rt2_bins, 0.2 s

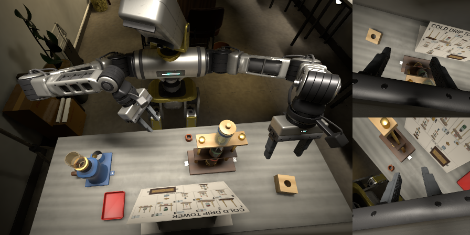R 333 -74 1159, 24 45 -86, 88 -47 0, 40. L 486 309 1224, 35 1 -94, 3 -100 0, 78. Base. Camera 642 6 1705, -52 1 -86, 5 100 -2

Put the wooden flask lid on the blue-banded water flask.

0 122 117 124 128 128 128 161 128 128 128 128 128 128 75 128 128 128
